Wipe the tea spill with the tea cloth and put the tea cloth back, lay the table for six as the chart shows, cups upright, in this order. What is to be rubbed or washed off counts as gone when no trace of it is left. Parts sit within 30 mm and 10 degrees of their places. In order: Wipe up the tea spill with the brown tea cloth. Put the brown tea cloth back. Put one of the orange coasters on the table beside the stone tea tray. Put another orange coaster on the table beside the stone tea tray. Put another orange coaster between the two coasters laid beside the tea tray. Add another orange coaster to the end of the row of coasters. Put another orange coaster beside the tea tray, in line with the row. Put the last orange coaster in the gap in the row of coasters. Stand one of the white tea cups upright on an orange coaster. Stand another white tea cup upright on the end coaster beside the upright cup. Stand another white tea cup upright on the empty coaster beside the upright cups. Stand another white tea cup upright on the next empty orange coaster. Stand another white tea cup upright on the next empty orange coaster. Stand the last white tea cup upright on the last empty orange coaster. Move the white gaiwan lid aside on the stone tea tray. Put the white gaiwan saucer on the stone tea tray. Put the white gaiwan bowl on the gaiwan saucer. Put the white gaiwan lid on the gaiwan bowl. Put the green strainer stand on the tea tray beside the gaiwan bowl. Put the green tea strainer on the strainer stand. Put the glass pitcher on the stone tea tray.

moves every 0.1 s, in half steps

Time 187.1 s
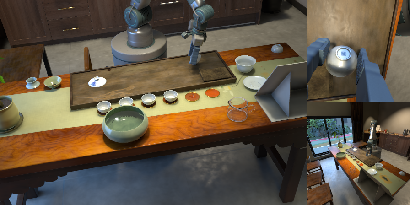C537 R534724638485598515504485599059e495599679

R540498432484510442500
R542498425477508446500
R545496420472508449500
R550496417476508453500
R553496417479508457500
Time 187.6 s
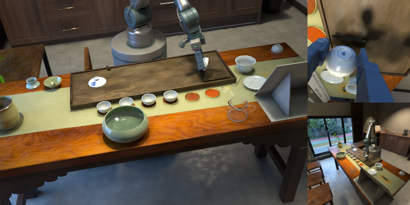C537 R546723618529596497508501600059e487597678

R558498412487508459500
R564498411493508458500
R567500412497506458500
R565504418498506458500
R555522430498504464500
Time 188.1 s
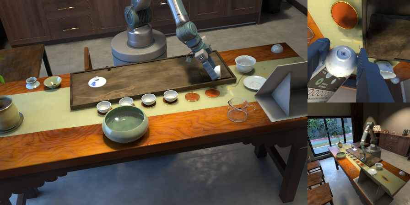C537 R561724596558581490514502599059e490604663

R542546447499504472500
R527568472500502484500
R513576492
R505564503499500496500
R501546504
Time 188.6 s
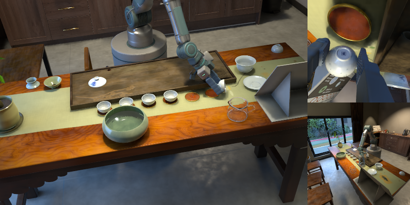C537 R566740590566574489516501599059e496616649

R499524504
hold
R501500504
R500500502500500500523
hold
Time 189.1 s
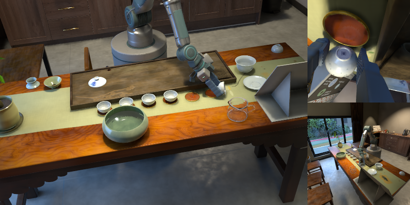C537 R566742590566574489516501599065e497618647

hold
hold
hold
R499496504
R501496506500500502500
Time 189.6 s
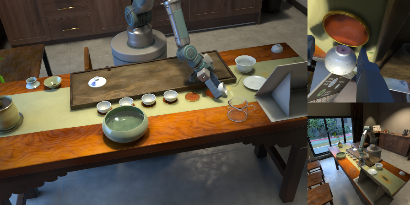C537 R566742590566574489516501599082e497618647

R501496508501500508500
R501496506504500514500
R501496504505500519500
R500496502505500521500
R500498502506500525500
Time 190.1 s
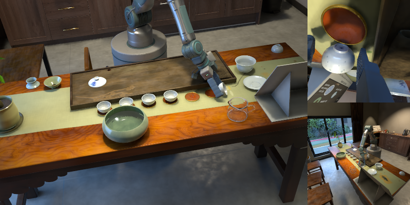C537 R566742591555583492516499599082e499617650

R500498502506500525500
R500498502507500527500
R500498502507500529500
R500496502508500533500
R498498502508500537500
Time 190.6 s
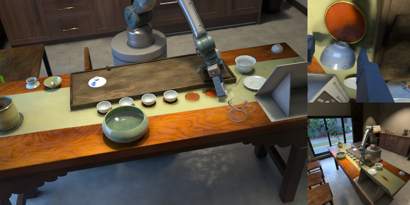C537 R566742591532595498516497599082e504618651

R498498502509502543500
R498498502510502549500
R498498502511502553500
R498498500512500553500
R496498501511500551500
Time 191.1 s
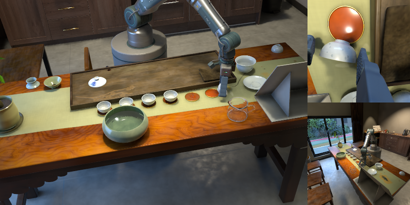C537 R566742591491599507519495598082e517629649

R496498503511500547500
R499498504508502535500
R499498504506500521500
R497496505504500509500
R496498503501500504500
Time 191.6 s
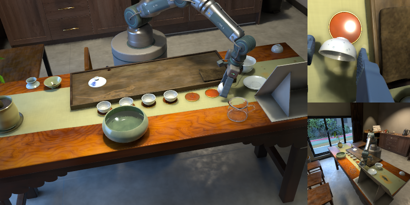C537 R566742592470594513521494598082e526642646

hold
hold
hold
R496496501501500508500
R496496499503498518500
R498498498504498532500
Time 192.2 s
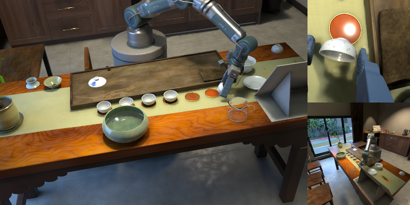C537 R566741592464592513521494598082e528645645

R498498498505498538500
R496498499504500532500
R493496497502500520500
hold
R496496503501500504473
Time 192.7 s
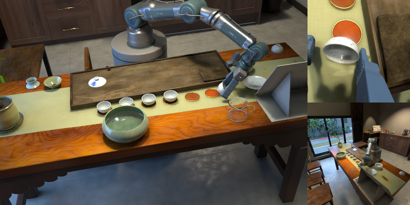C537 R566741591445582515522496598082e535661644

hold
hold
hold
hold
hold
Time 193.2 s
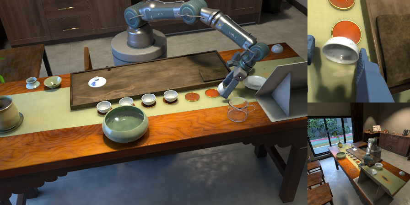C537 R566741591445582516522496597082e535662643

hold
hold
hold
R498492500
R498488500
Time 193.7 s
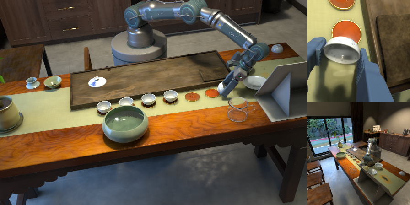C537 R566741591445582516522496597065e535662643

R498476500
R496468501
R496468501
R496476501
R498486500
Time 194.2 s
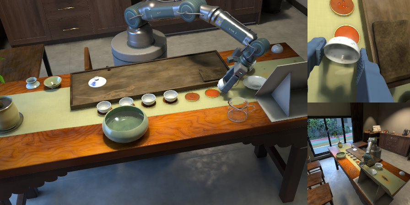C537 R566735591445582516522496597065e535659644

R498492500
hold
hold
R496486503
R494474501499498496500
R486462501498498488500
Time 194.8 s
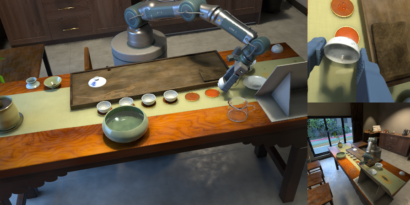C537 R566733591445582516522496598065e534658644

R475460498496500480500
R463470497494502469500
R453486496494500456500
R444496496493500448500
R440496496490500445500
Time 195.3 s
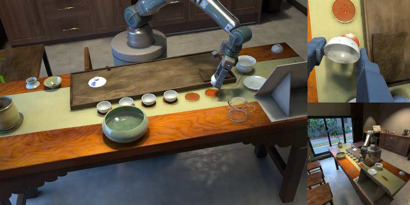C537 R557728590471595511520494598065e518630649

R438496497490502443500
R438496497490502441500
R440496494492500443500
R442494494492500445500
R446494495491502451500
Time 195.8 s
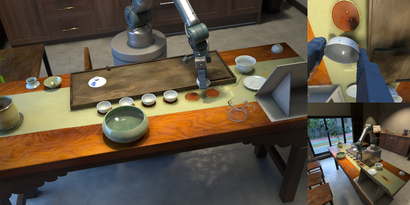C537 R542728589520598503517493598065e493611655

R453496496492502457500
R461504499493500463500
R467516498494500469500
R475534499496500478500
R486548501497500486500
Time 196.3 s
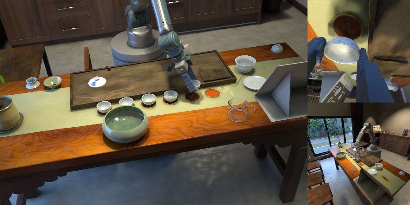C537 R532731588548588498516494599065e481608653

R494552501
R498542502
R499524504
R501510504
hold
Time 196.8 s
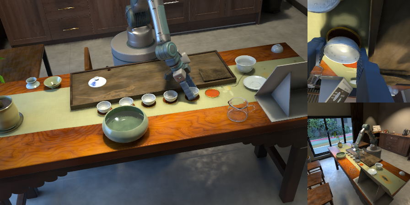C537 R531741587550586497516494599065e482612648

R500500502500500500513
hold
hold
R500496502
hold
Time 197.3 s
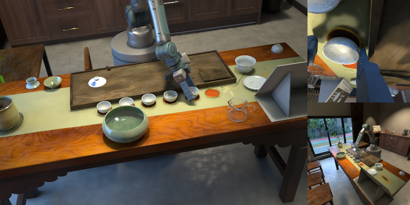C537 R531741587550586497516494599078e482613648

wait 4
R503498504
hold
hold
hold
R500492502
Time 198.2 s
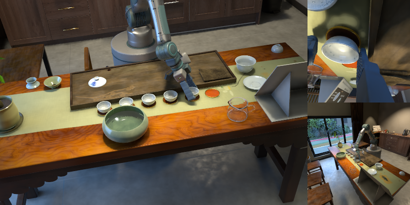C537 R532741588550586497516494599078e482613648

R499486504
R497472505
R493460507
R494446509498496502500
R499440516497492505500
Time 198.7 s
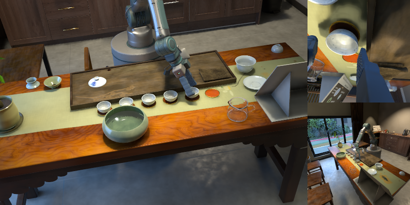C537 R531734589550587497515495599078e481609653

R521450535492480512500
R543468554487470518500
R564488569481460526500
R575496578479456529500
R580498580478454531500
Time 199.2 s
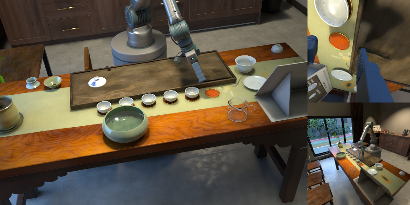C537 R542727602535594497488507599078e487603665

R581498583477452531500
R581498583478452530500
R582498583479452531500
R581498580477452532500
R582498579477450530500
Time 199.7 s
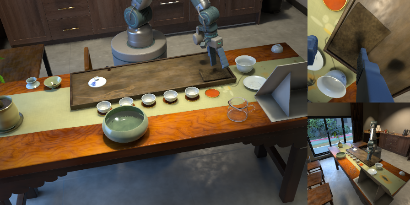C537 R563727622511599488446516583078e501602678

R580498582477450531500
R582498580478452531500
R581496580479452530500
R582496577478452530500
R581496579478452531500
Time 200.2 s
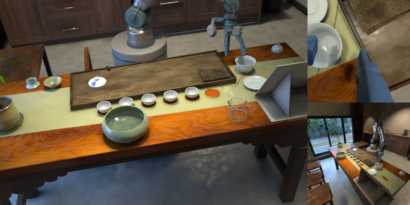C537 R584727642493595470414510550078e519608689

R583496579478452530500
R586496576478452528500
R588496572475454524500
R595496567471462518500
R602496557469468511500
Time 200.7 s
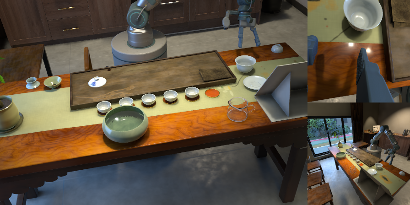C537 R607726661488584446401494512078e536620703

R610494550468474502500
R618494547464476496500
R622494545462476491500
R623496545463476491500
R612498540467478492500
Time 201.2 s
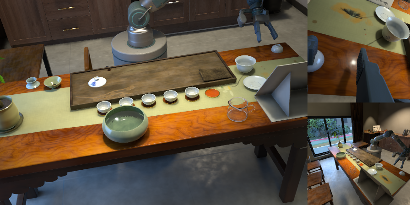C537 R636725673502564423400495493078e552640717

R596502536471480494500
R565506522479486494500
R536508512487492495500
R514504503
hold
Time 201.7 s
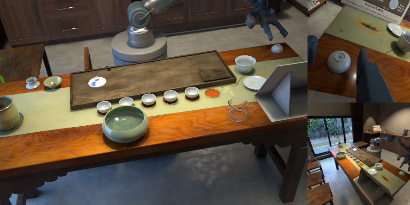C537 R652727679511550414401496485078e559656723

hold
hold
hold
hold
R497496497
hold
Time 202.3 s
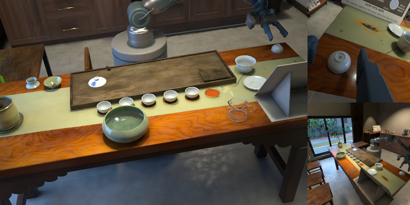C537 R652727678512550414401496484078e558656723

hold
hold
R499510496
R500524490
R503546480
R505556479
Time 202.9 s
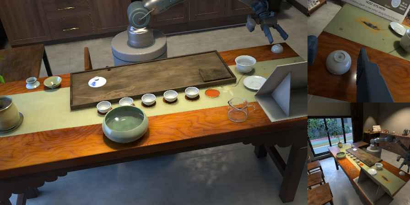C537 R652731677512550414401496484078e560659722

R506554483500498500500
R506536491
R502518499
R500510500
hold
